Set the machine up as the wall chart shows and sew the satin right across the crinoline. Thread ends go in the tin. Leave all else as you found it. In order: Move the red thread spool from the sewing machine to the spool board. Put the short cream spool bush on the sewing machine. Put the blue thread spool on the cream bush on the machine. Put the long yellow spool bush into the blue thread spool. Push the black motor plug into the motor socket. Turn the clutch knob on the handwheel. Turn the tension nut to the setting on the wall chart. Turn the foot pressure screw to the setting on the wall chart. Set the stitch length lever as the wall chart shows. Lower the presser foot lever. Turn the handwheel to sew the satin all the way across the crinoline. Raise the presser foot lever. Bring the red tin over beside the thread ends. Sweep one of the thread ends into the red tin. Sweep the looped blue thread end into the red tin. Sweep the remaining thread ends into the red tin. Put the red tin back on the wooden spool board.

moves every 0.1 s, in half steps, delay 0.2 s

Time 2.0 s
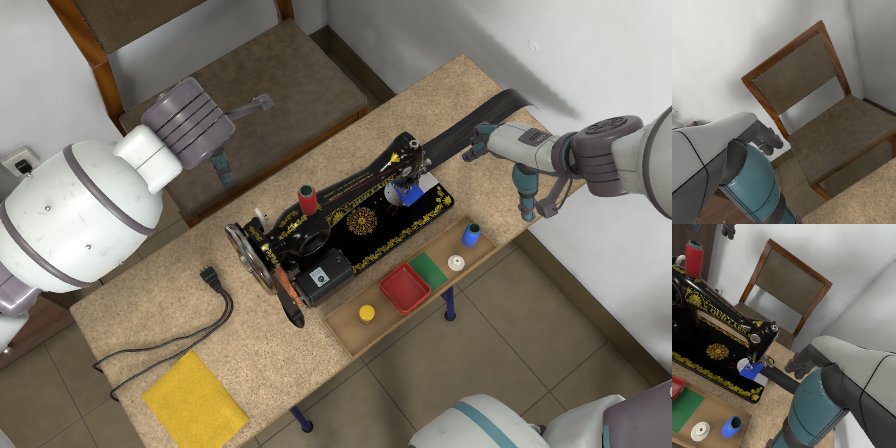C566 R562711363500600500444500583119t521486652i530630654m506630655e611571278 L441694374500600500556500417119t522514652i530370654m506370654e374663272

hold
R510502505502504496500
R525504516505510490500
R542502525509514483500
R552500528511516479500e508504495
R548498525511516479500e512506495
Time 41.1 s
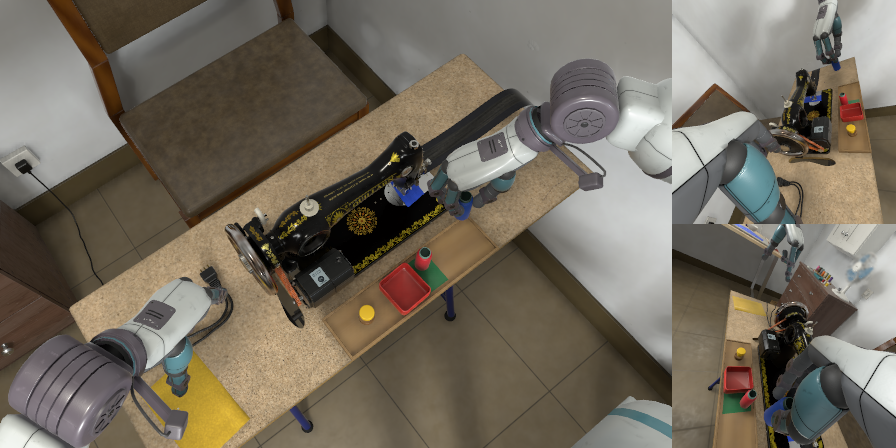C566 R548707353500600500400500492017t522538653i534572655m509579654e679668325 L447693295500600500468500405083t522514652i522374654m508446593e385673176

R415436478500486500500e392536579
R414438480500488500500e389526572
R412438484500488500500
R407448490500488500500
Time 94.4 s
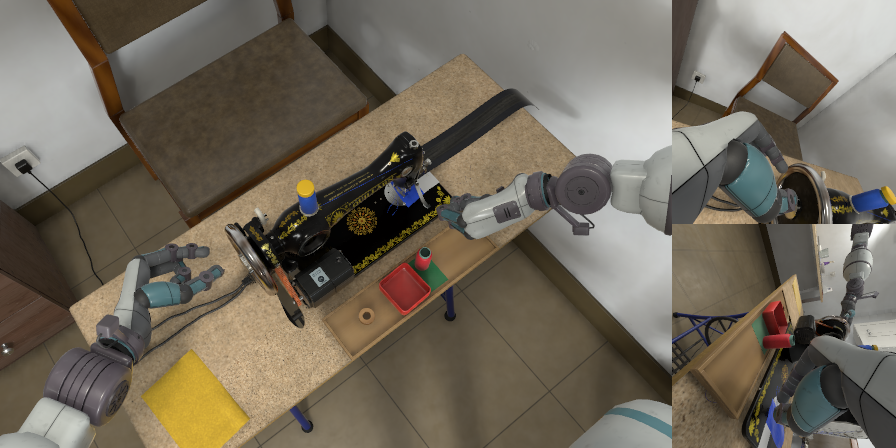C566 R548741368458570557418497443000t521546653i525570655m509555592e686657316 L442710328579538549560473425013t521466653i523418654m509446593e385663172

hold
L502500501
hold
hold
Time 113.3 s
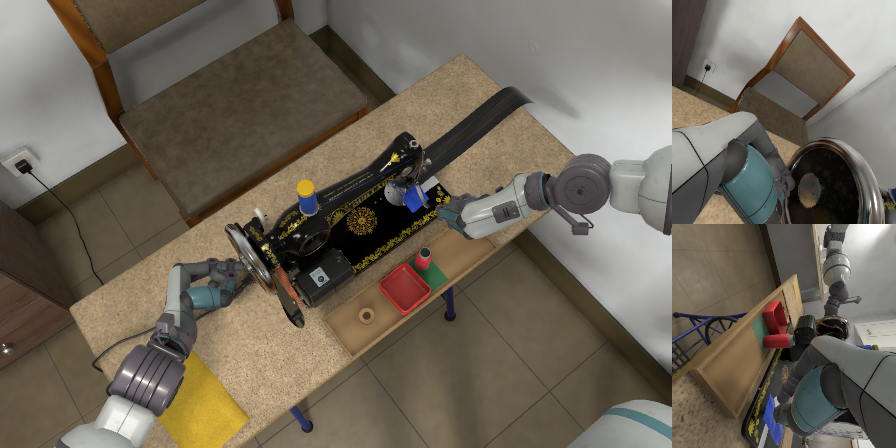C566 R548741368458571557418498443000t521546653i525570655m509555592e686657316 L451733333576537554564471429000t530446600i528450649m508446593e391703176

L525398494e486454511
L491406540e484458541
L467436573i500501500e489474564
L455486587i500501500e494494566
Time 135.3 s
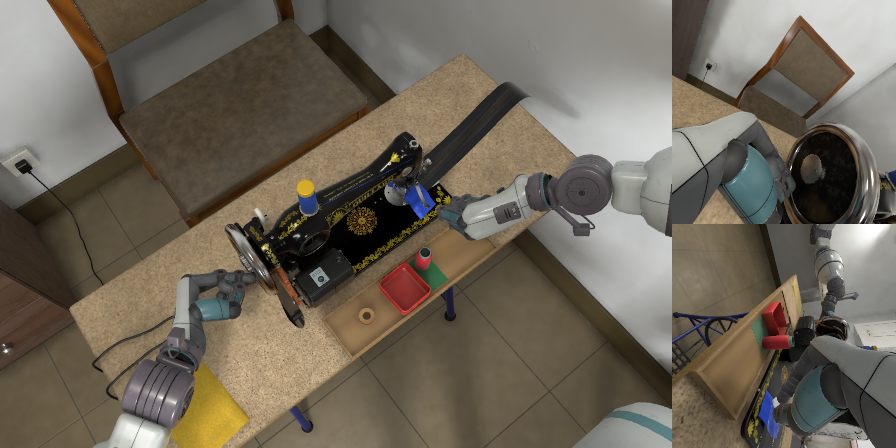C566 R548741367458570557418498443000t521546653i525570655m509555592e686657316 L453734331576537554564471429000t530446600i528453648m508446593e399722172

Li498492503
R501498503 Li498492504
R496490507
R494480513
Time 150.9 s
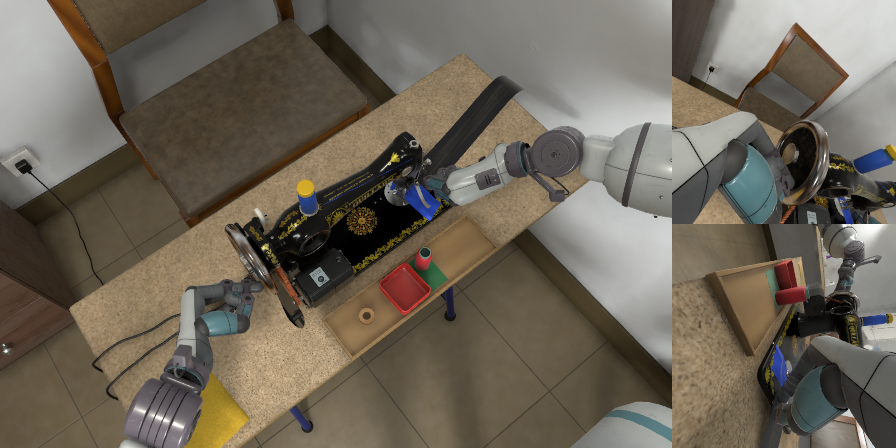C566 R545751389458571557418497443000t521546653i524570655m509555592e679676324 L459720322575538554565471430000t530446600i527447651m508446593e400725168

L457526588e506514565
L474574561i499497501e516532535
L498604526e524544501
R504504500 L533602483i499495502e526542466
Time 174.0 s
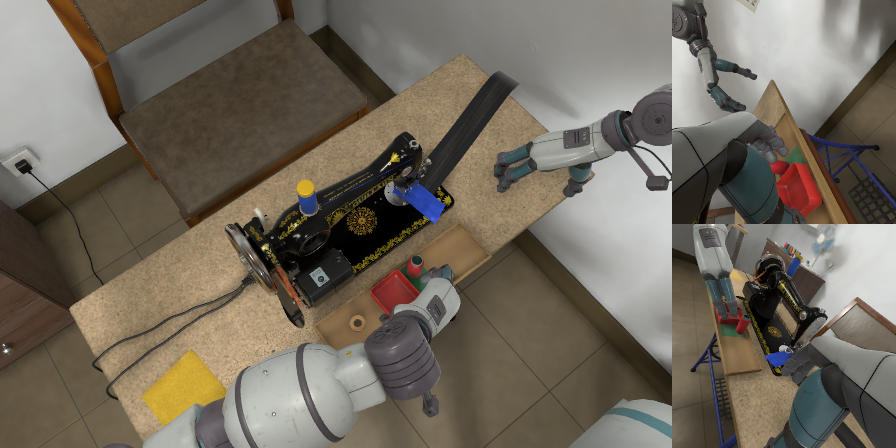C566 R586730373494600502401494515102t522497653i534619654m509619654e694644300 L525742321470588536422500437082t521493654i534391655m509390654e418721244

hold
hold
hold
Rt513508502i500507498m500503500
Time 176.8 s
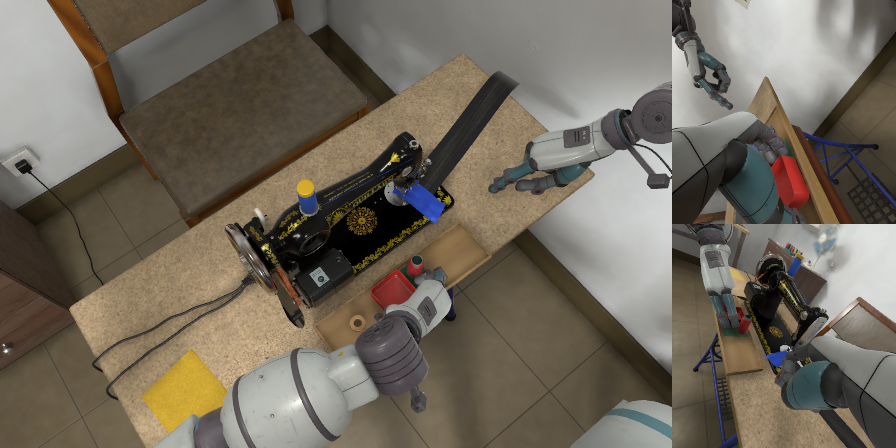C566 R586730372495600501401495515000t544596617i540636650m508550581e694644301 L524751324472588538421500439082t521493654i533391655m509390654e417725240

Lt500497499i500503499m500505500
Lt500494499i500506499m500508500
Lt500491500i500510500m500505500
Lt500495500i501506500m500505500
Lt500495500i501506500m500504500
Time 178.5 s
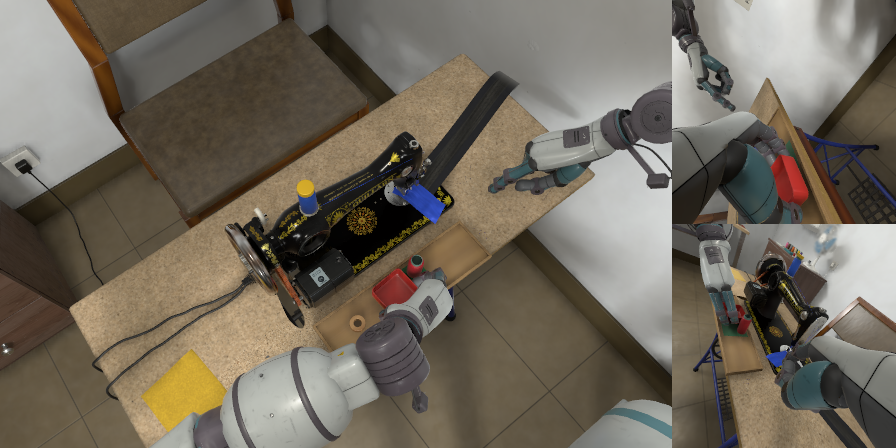C566 R586730372495600501401495515000t544596617i540636650m508550581e694644301 L524747323472588538420500440065t521484653i534398655m509399655e417724241

L588504452506506505500e561530548
L591514478507506504500e569528554
L591526509505506503500
L588532534503506504500
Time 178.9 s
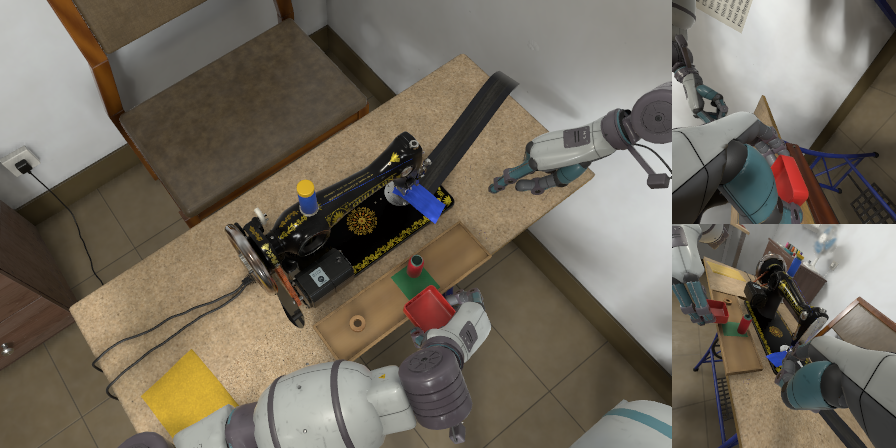C566 R586730372495600501401495515000t544596617i540636650m508550581e694644301 L540746313471586543418500443065t521484653i534398655m509399655e427728250

R502502501 L584534546503506504500
R516510503500504500500 L582536551504504502500e571514542
R539520508500510500500 L580536550504504500500t502487499i499506500e569512536
R563534513502518501500 L580534550504506500500e575528524
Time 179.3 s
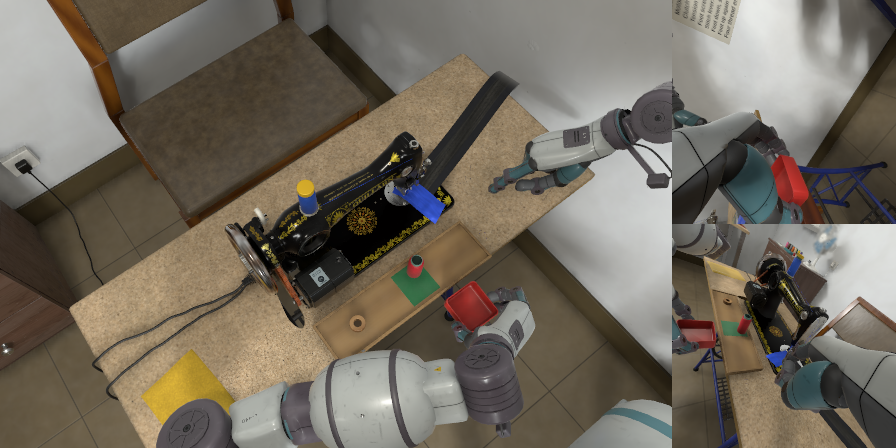C566 R586730373495600501401495515000t544596617i540636650m508550581e694644301 L559752318470583546416499446065t521484653i534398655m509399655e444733261

R579544516501522503500 L581536549504506502500e586550507
R590548517501524503500 L582536551506504501500e586542507
R591548518502526501500 L581536553506504501500t500486499e589546499
R590548520500524500500 L579536552504506500500e589542497
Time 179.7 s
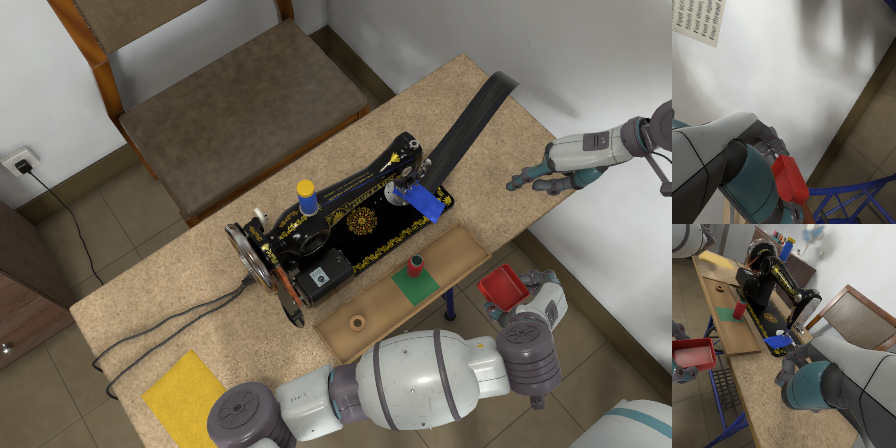C566 R598737375494600501404494527000t544596617i540636650m508550581e696641295 L577760329470582549414499449065t523484653i533398655m509399655e462739267

R583546516500522500500 L577536551504506500500e579520508
R567536513503518499500 L561530557506504501500e558498517
R545526509503514499500 L537526561
R524514505501508498500 L508516560503502499500
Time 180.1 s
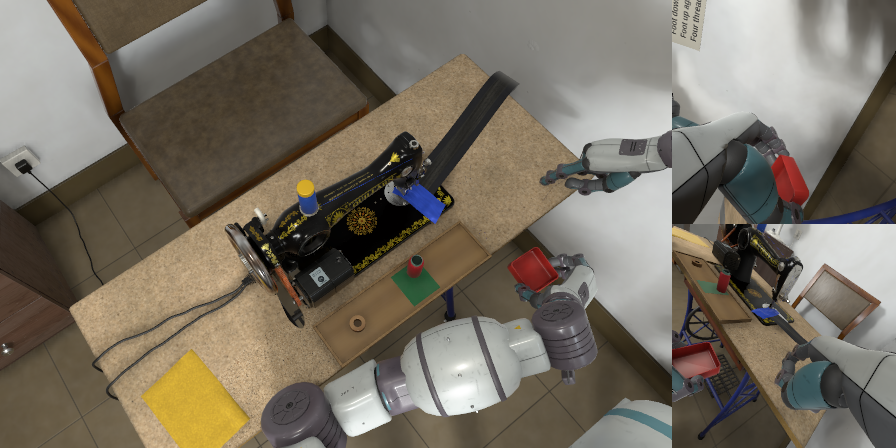C566 R617747379494600502410493544000t544596617i540636650m508550581e698640289 L595768341470580552413499451065t522484653i533398655m509399655e481746269

R510506503 L487508554
R504502502 L478502545
R500502500500500500500 L481502535
R501500498 L487500522
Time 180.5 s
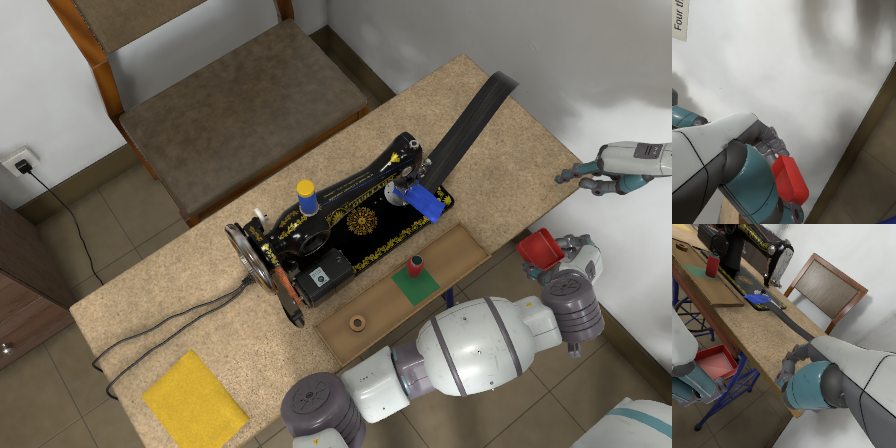C566 R624751381494600503413493550000t544596617i540636650m508550581e699640287 L599771353470579554412499452065t522484653i533398655m509399655e487744272

L494500513
L497500505
hold
hold
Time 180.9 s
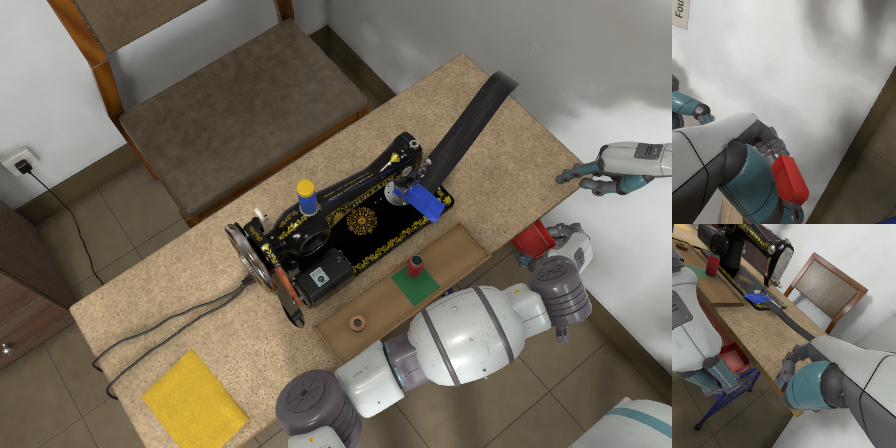C566 R625751381494600503414493550000t544596617i540636650m508550581e699640287 L596772359471579554412500452065t522484653i533398655m509399655e485743273

R499518502
R499534502
R498530504
R501518503 Lt499486498i500507499
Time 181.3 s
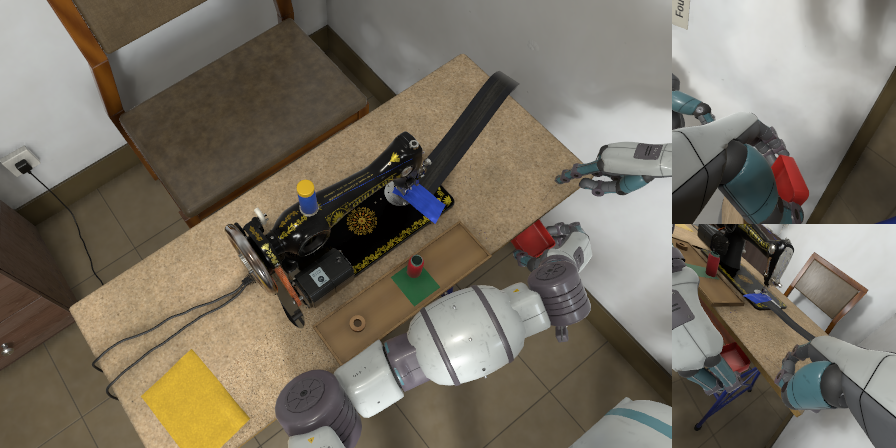C566 R624753381494600503414493550000t544596617i540636650m508550581e699641288 L596772359471579554412500452065t522484653i533398655m509399655e485743273

R500508500
R497504496i500500499
R485504495500492500500
R470502492498480499500
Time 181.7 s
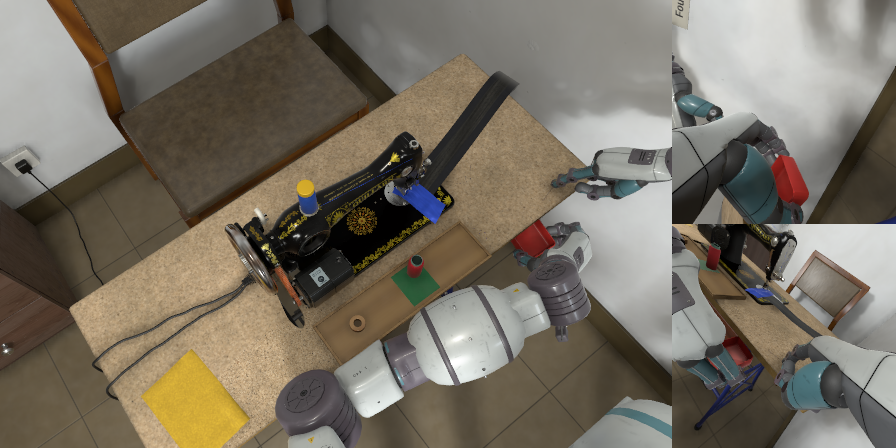C566 R624757381494600504414493550000t544596617i540637650m508550581e699643290 L596772359471579554412500452065t522484653i534399655m509399655e485743273

R459502489498474499500 Lt500487499i500505500m499507499
R451502487501470498500i500499501
R449500486501468498500i500498501
R452500485498468499500 Lm500507499
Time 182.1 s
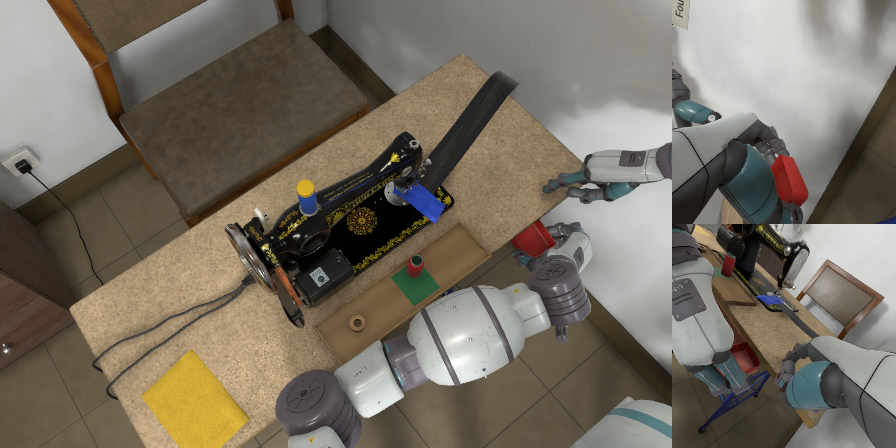C566 R619757380493600503408493539000t544596617i540637649m508550581e698646292 L596772359471579554412500452065t521485653i534399654m509399655e485743273

R461502479498472499500
R475502474498476499500i501499501
R501502467
R523502462
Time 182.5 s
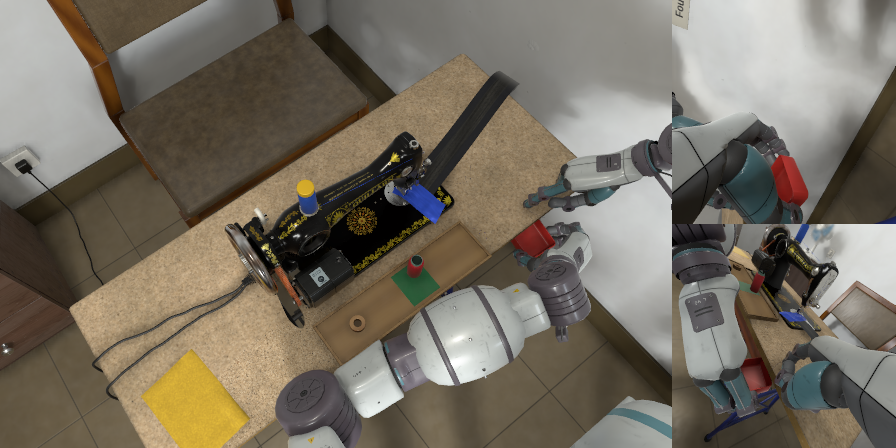C566 R608757376493600502402493517000t544596617i539636649m508550581e696650297 L596772359471579554412500452065t521484653i534398655m509399655e485743273

R531502464
R526498470
R512484486500498500500
R492468498500494500500i500500499
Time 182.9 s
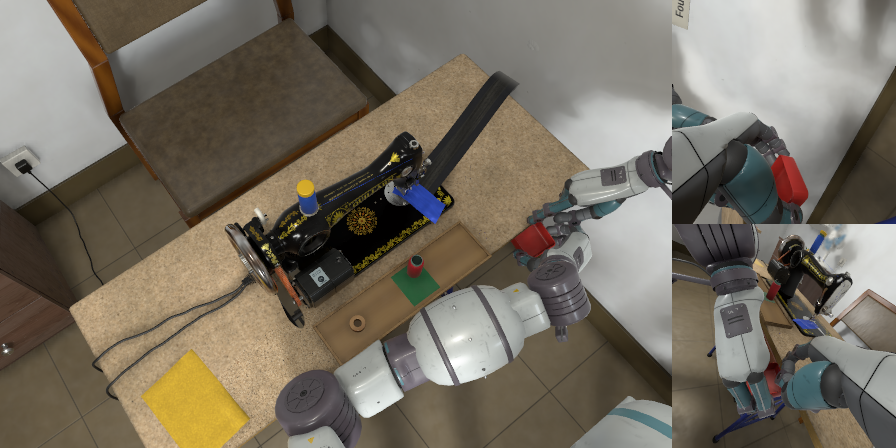C566 R611757368493600501401493511000t544596617i540637650m508550581e698648293 L596772359471579554412500452065t521484653i534398655m509399655e485743273

R462474504498484499500 Lt501487500i499506500
R438490508498476499500i500501499
R423498511498470499500
R423498511500468500500
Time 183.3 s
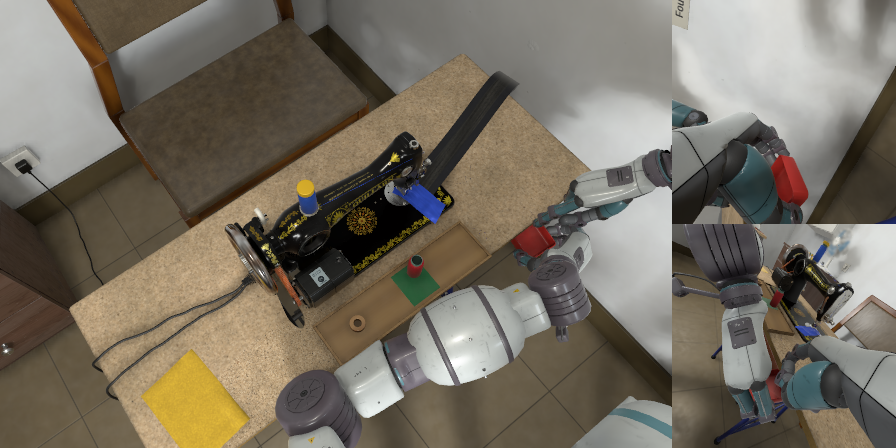C566 R609752367493600501400493505000t544596617i540635650m508550581e698647292 L596771359471579554412500452065t521485653i534398655m509399655e485743273

R424498509500470500500 Lt501486498
R429498508500472500500
R441498507500476500500 Li500507499
R459498507500484500500 Lm500508499
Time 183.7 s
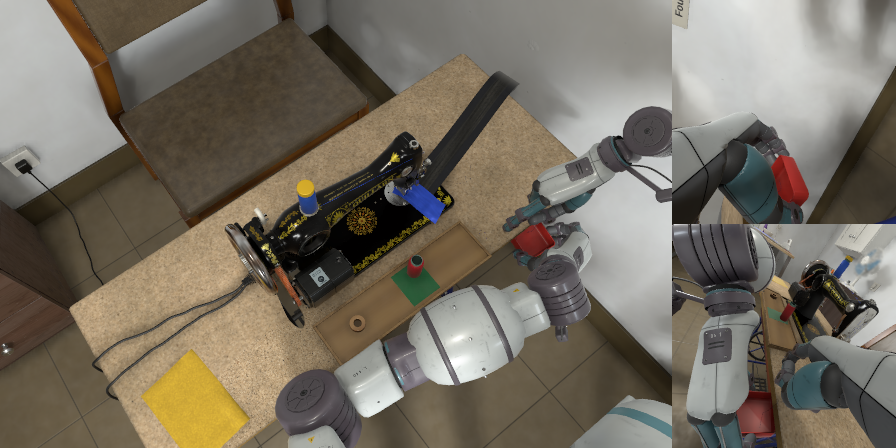C566 R592752369493600499402493482000t544596617i541636649m508550581e692656306 L596772359471579554412500452065t522484654i533398655m509399655e485743273

R479500503500492500500 Lt501486499
R494500499 Li499506500
hold
Lt501487499m499506499
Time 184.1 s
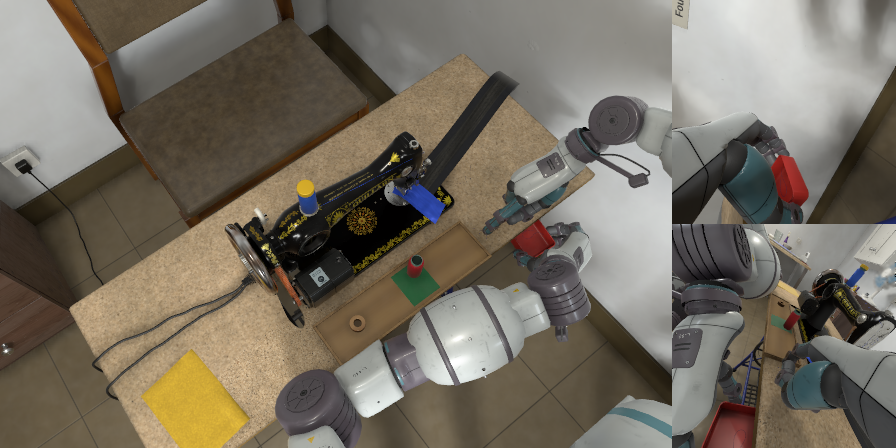C566 R583752370494600498405493469000t544596617i541636649m508550581e688663314 L596772359471579554412500452065t522485653i534399654m509399655e485743273

hold
Lt501488499
hold
R500502500
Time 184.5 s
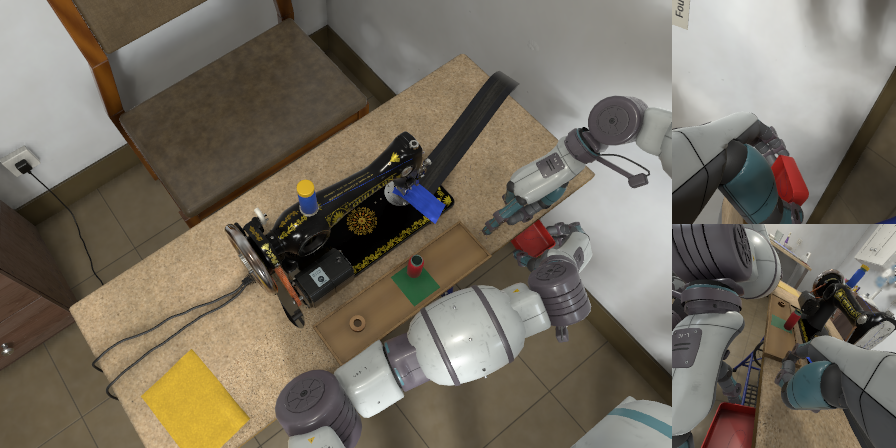C566 R583752370494600498405493469000t544596617i541636649m508550581e688663314 L596772359471579554412500452065t522485653i533398655m509399655e485743273

R501516498
R503528499
R503528499 Lt500487499m500507499
R501520498
hold
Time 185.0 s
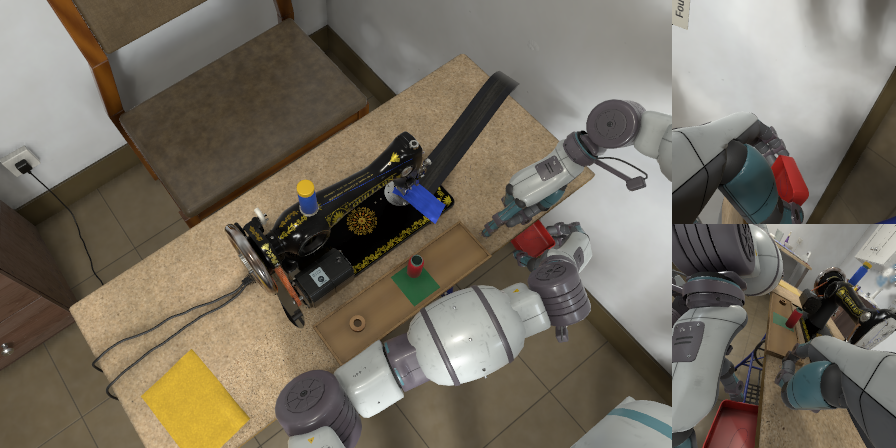C566 R583755370494600498405493469000t544596617i541636649m508550581e687663315 L596772359471579554412500452065t522485653i533398655m509399655e485743273

R504502502500502500500
R520502505500510500500i499500501
R538502510501520498500
R551500514501526498500
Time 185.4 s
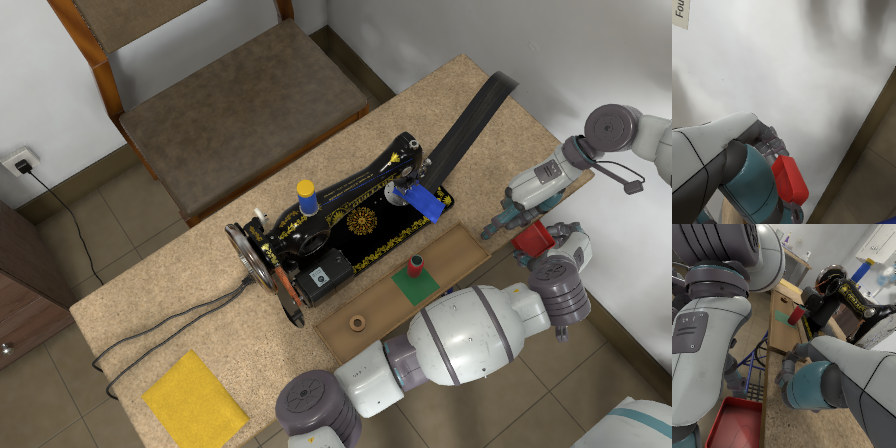C566 R584757370493600498405493470000t544596617i541636649m508550581e687664315 L596772359471579554412500452065t522485653i533398655m509399655e485743273

R559500516500530500500
R561502517500532500500e527474455
R560502514501532498500e524474456
R557502510503530499500
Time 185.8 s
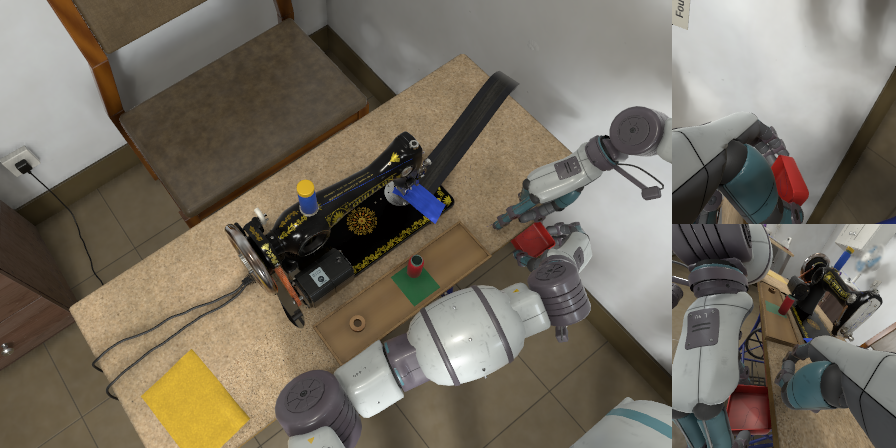C566 R594757372493600498401493488000t544596617i540638649m508550581e691658308 L596772359471579554412500452065t522485653i533398655m509399655e485743273

R555502501501526498500i500498500
R547500481501514498500i500496501
R536502464
R527502460i500497501
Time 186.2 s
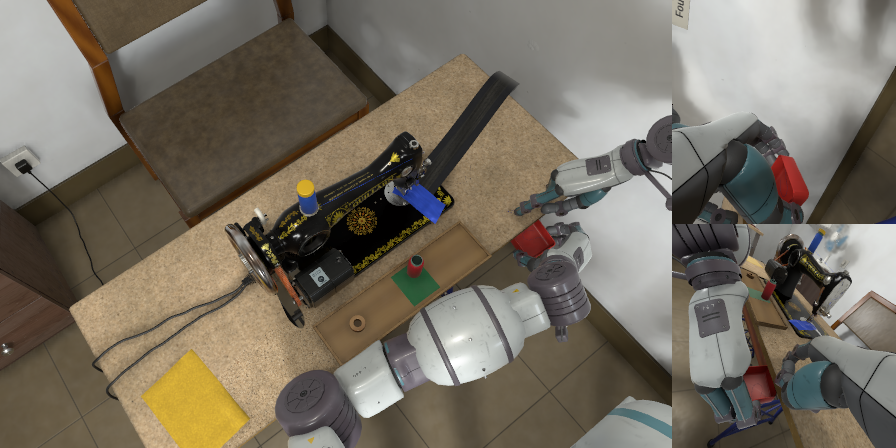C566 R606757374493600500401493511000t544596617i540638649m508550581e696652299 L596772359471579554412500452065t522485653i533398655m509399655e485743273

R520498468i500497501
R510484485i500497501
R493468505500496500500i500501500
R467474531500494500500 Lt499487499
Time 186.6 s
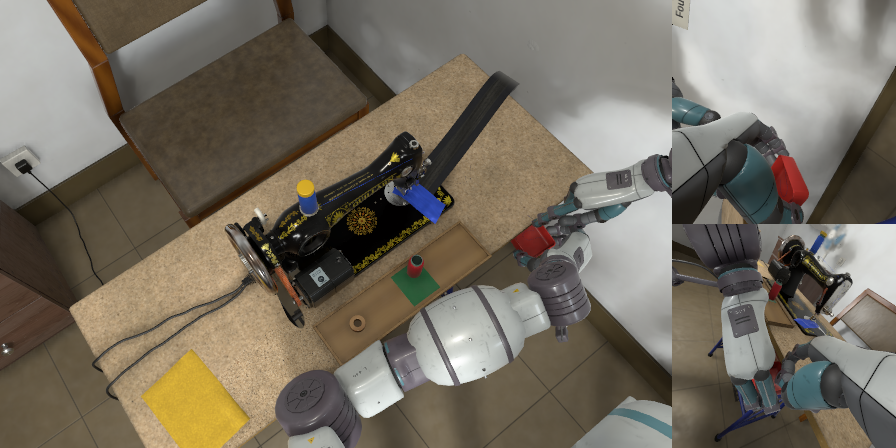C566 R613757367493600501401493512000t544596617i540635650m508550581e699647291 L596772359471579554412500452065t522485653i533398655m509399655e485743273

R445490553498492499500
R433500563498490499500
R432500567500492500500
R431498564500492500500
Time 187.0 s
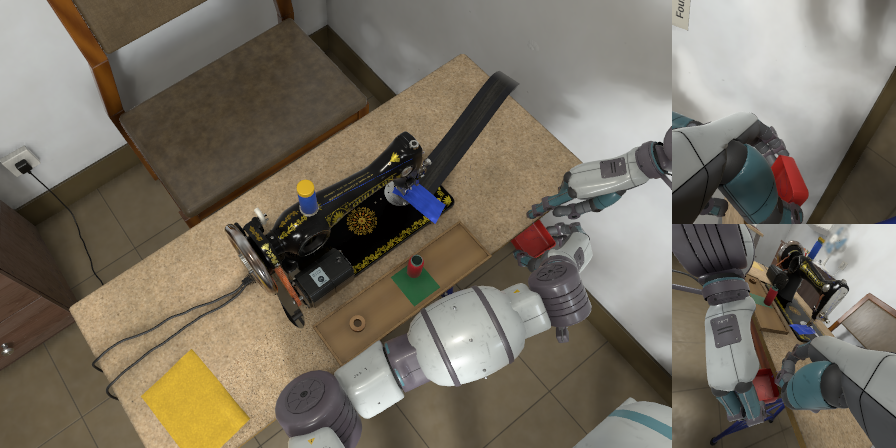C566 R607752372493600501401493508000t544596617i540636650m508550581e697649297 L596771359471579554412500452065t521485653i533398655m509399655e485742273

R432498562500490500500
R434500561502492501500
R439500557503494499500
R454500544501494498500
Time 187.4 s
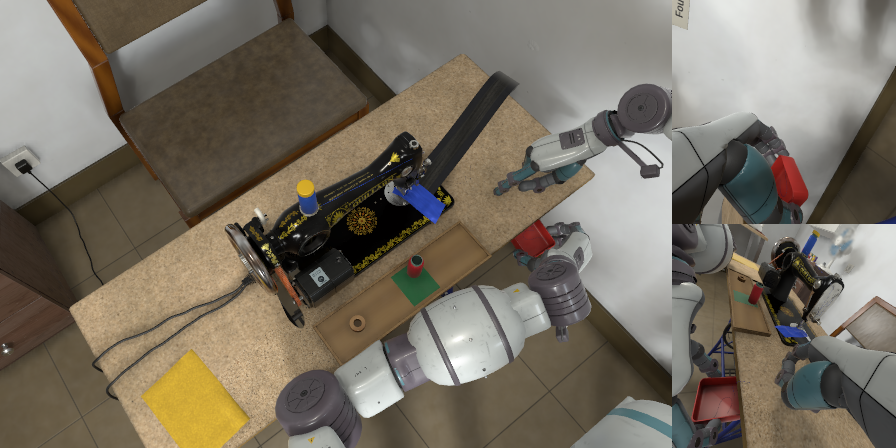C566 R592752387493600499400493501000t544596617i540636650m508550581e689661312 L596772359471579554412500452065t521485653i533399655m509399655e485742273

R468498529500496500500
R484498514502498501500
hold
hold
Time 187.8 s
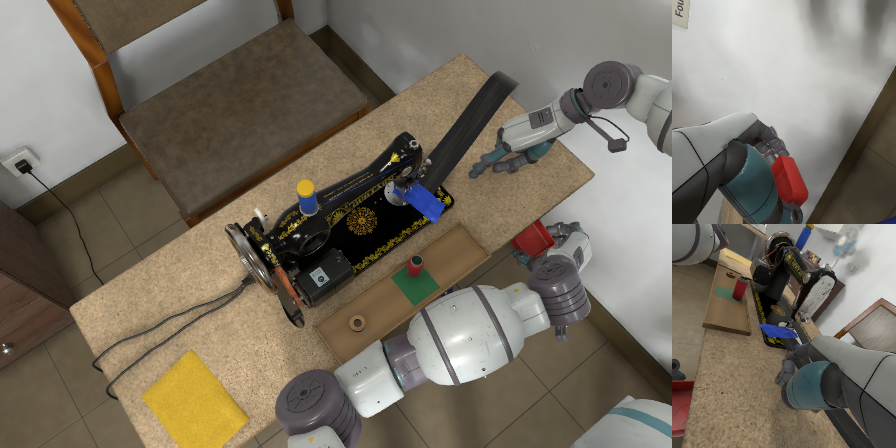C566 R581752397493600499400493496000t544596617i540636650m508550581e681670322 L596772359471579554412500452065t521485653i533399655m509399655e485743273

hold
hold
hold
R500500500
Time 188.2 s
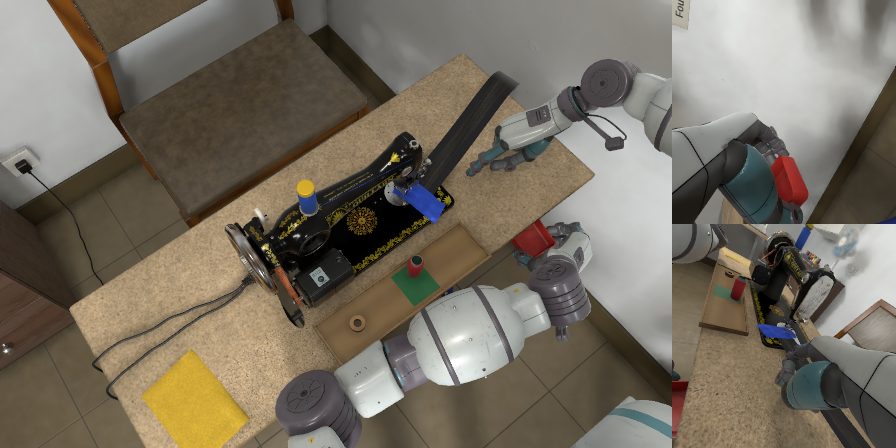C566 R581752397493600500400493496000t544596617i540636650m508550581e681670323 L596772359471579554412500452065t521485653i533399655m509399655e485742273

R500502500
R500514500
R500528500
R500528500
R499518502
hold
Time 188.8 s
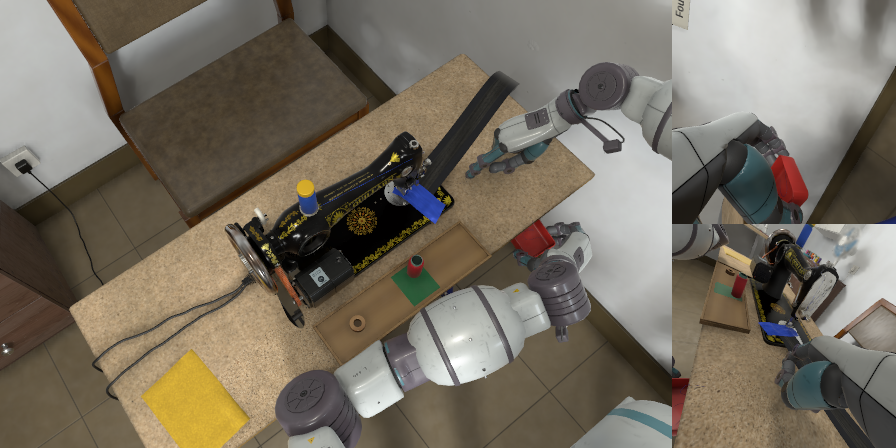C566 R581755397493600500400493496000t544596617i540636650m508550581e680671323 L596772359471579554412500452065t521485653i533399655m509399655e485742273

R504504497
R518504486501504498500
R535502475501508498500
R546500465500508500500
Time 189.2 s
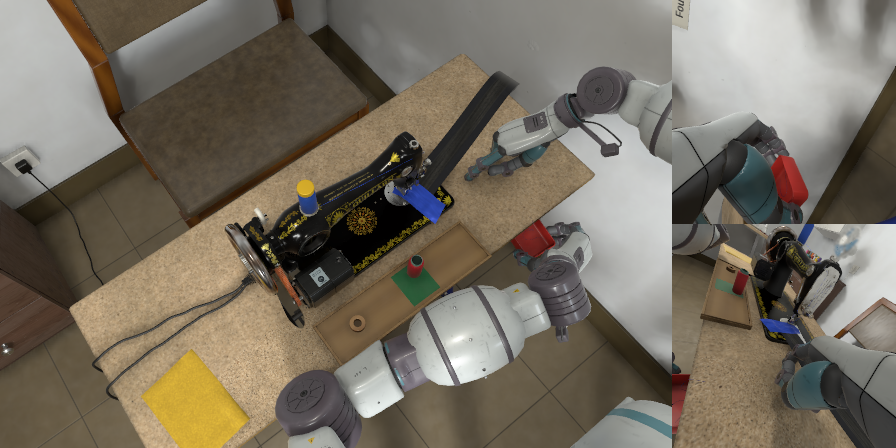C566 R581757397493600500400493496000t544596617i540637650m508550581e680671324 L596772359471579554412500452065t521485653i533399655m509399655e485742273

R553502459500510500500
R555502460501510498500i501497500
R553502459499510497500e529462454
R551502460498510499500i501497501e528466452 Le498496504
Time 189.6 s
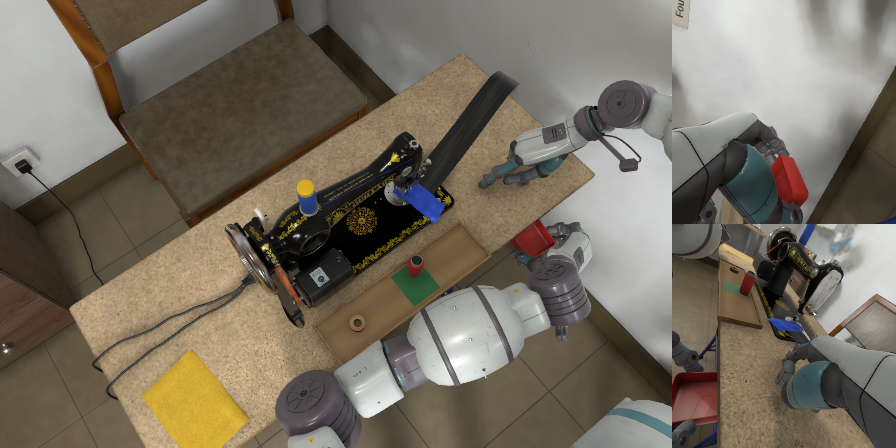C566 R590757391492600500400492503000t544596617i540638649m508550581e686664316 L596772359471579554412500452065t521485653i533399655m509399655e485743273

R551500460500508500500i500497501
R551500456500506500500i500496502
R544502451i500498501
R538500450i500498501
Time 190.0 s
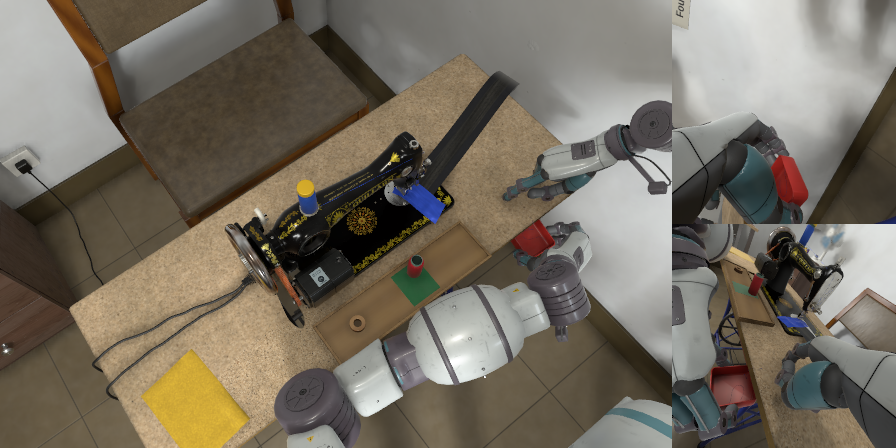C566 R601757382493600501401492511000t544596617i541636649m508550581e693655305 L596771359471579554412500452065t521485653i533399655m509399655e485742273

R535502452
R530502457i500499501
R525498468
R509482487499498497500
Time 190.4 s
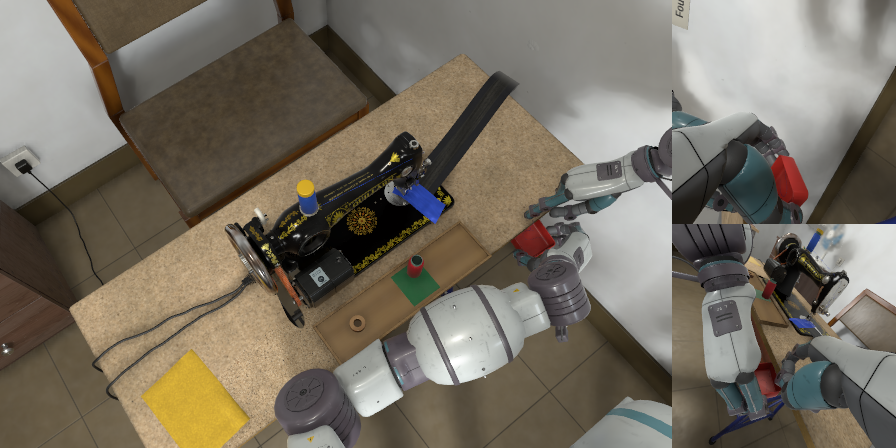C566 R610757371492600501401492512000t544596617i540635650m508550581e697648295 L596772359471579554412500452065t521485653i533399655m509399655e485742273

R488466507499496497500i500501499
R457474532498490499500 Lt501487499m500507498
R431492553500486500500
R420502563500484500500
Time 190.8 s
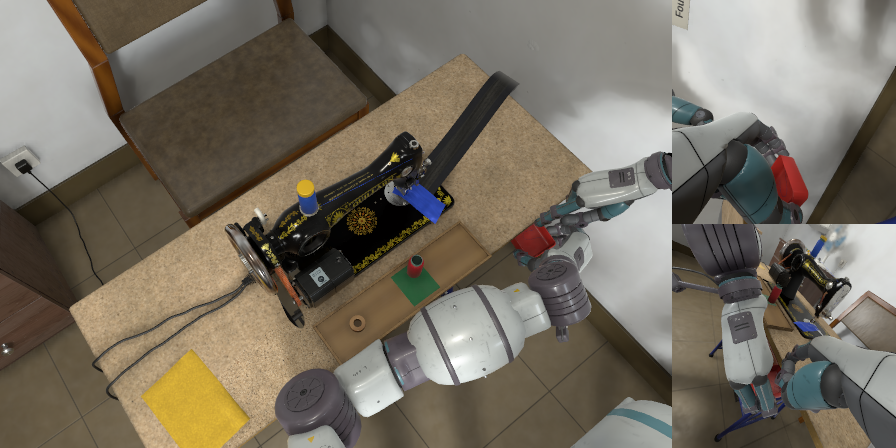C566 R612753367493600501401493511000t544596617i540634651m508550581e698645292 L596772359471579554412500452065t521485653i533399655m509399655e485742273

R419500565500484500500
R418498562500486500500
R419498560500486500500 Lt501486499
R420498559500486500500
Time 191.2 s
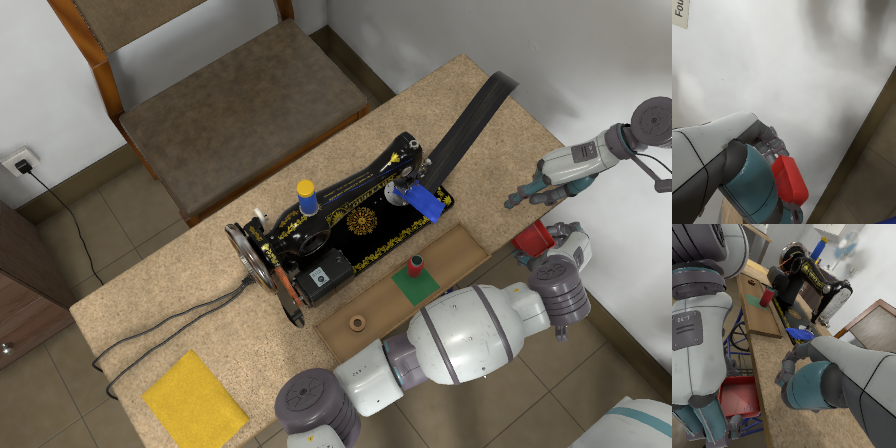C566 R596752380493600500400493499000t544596617i540636649m508550581e691656308 L596772359471579554412500452065t521485653i533399655m509399654e485742273

R425498557500486500500
R442500545502488501500
R461500530503492499500
R480498513
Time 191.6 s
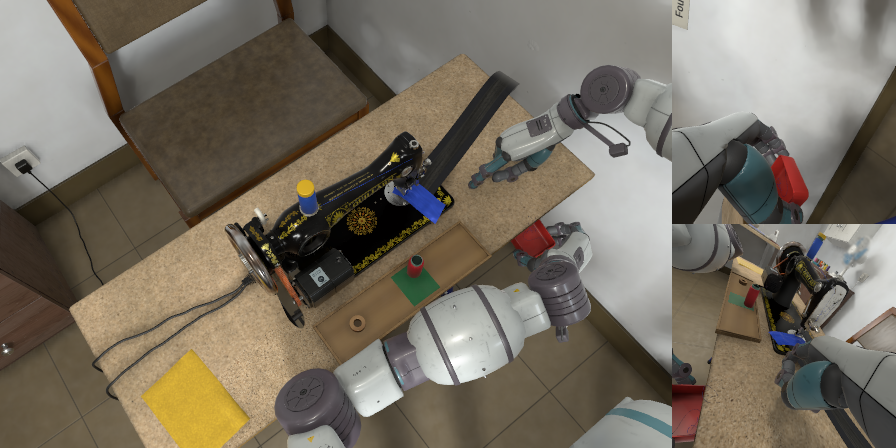C566 R579752393493600498401493488000t544596617i540636649m508550581e680671323 L596772359471579554412500452065t522485653i533399655m509399654e485742273

hold
hold
hold
R500516500
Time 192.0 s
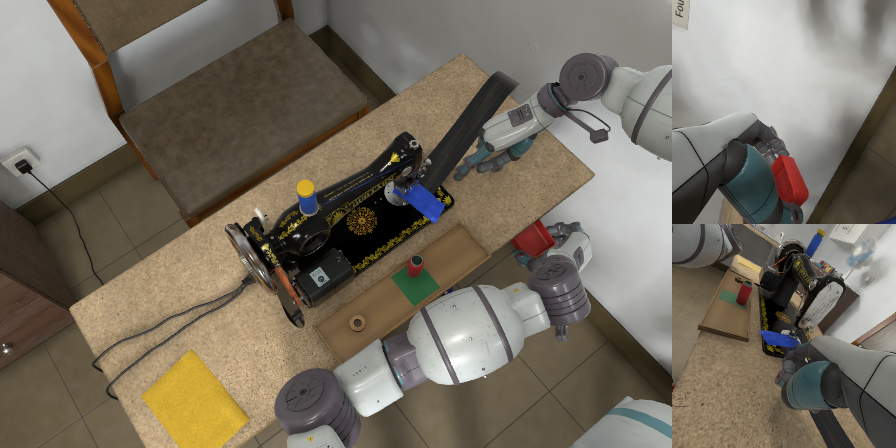C566 R573752397494600499401494484000t544596617i540636649m508550581e676675328 L596772359471579554412500452065t522485653i533399655m509399654e485742273

R500530500
R500528500
R500518500
R500508500
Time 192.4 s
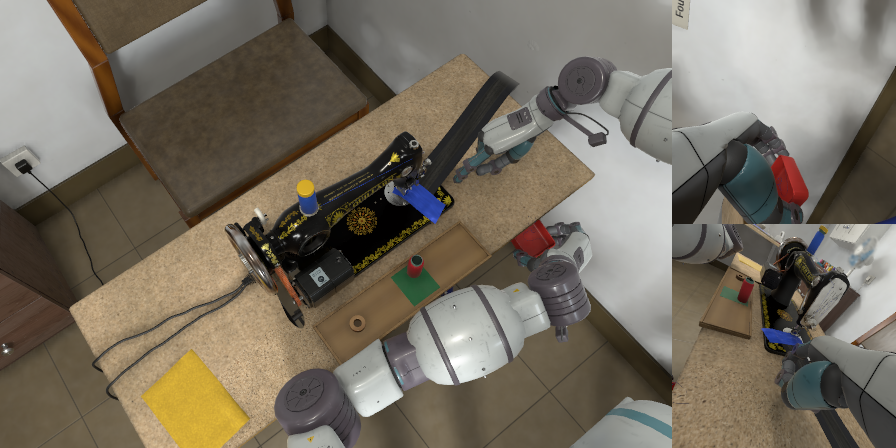C566 R573755397494600499401494484000t544596617i540636649m508550581e675676328 L596772359471579554412500452065t522485653i533399655m509399654e485742273

R504504497
R519502489500504500500
R537502480500510500500
R552502472501514498500i500499501
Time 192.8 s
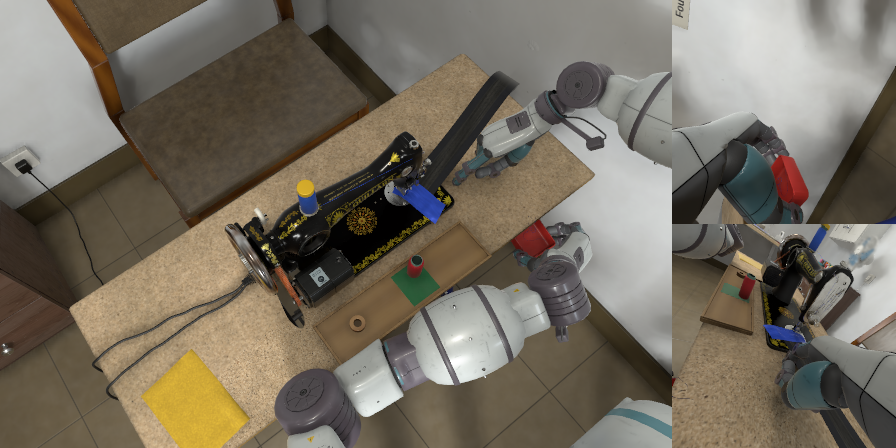C566 R574757397493600499401493484000t544596617i540636649m508550581e675676328 L596772359471579554412500452065t522485653i533399655m509399654e485742273

R556500467501514498500
R558500468500514500500i500497502
R557502470500514500500
R557502470500514500500e531458455
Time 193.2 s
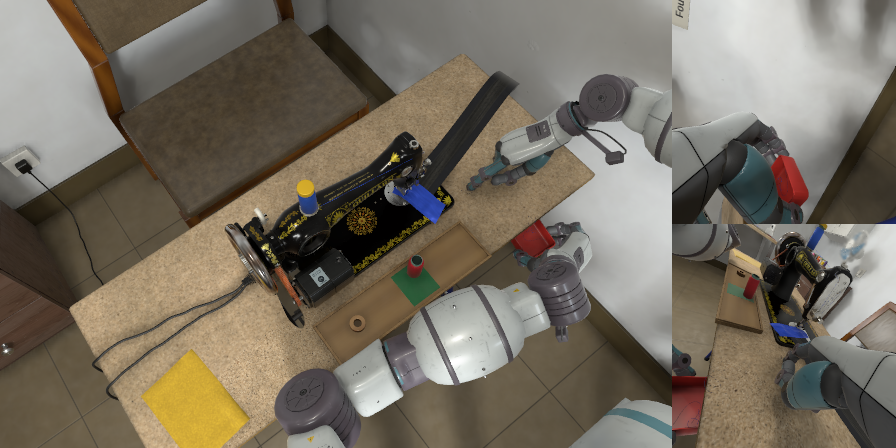C566 R583757392493600500400493494000t544596617i540638649m508550581e683668320 L596772359471579554412500452065t522485653i533399655m509399654e485742273

R557502470500516500500i500498501e529464454
R556502467500516500500
R554500467499512497500
R551502460499508497500
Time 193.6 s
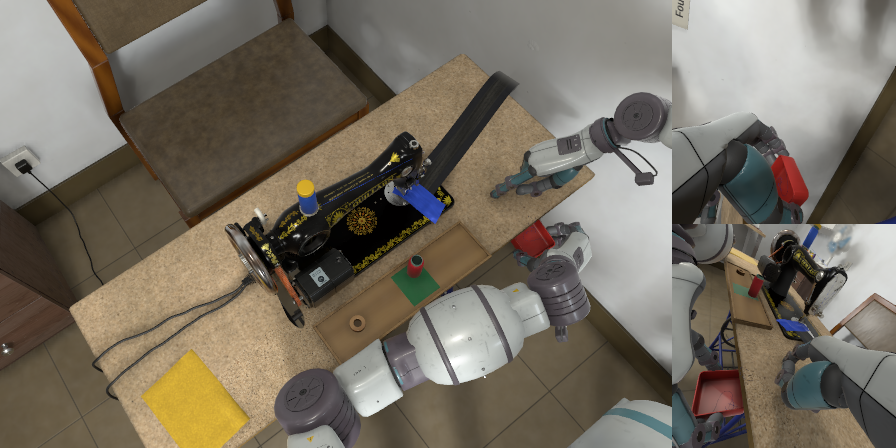C566 R595757385492600501400492505000t544596617i540638649m508550581e690658310 L596772359471579554412500452065t522485653i533399655m509399654e485742273

R544502455i501498500
R537500451
R535500452i501497500
R529502459i500496501
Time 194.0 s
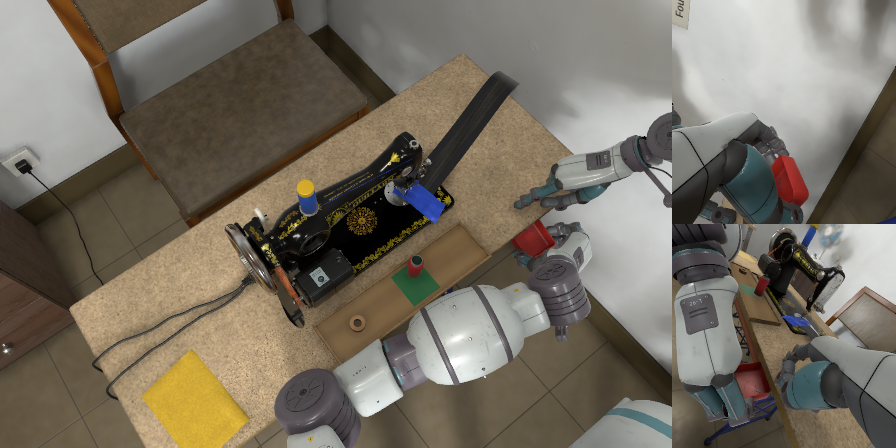C566 R606757376493600501401493513000t544596617i540638649m508550581e695650300 L596772359471579554412500452065t522485653i533399655m509399654e485742273

R522498469500498500500
R512484486i499497501
R498468504i499501500
R480474528
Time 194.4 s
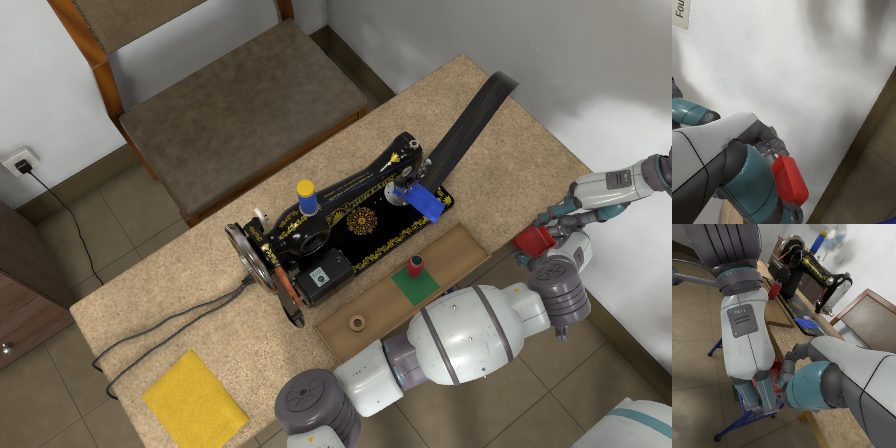C566 R613757367493600501401493512000t544596617i541634650m508550581e698645292 L596772359471579554412500452065t522485653i533399655m509399654e485742273

R464486547i500502499
R464496547i500501500
R474500534
R488498516
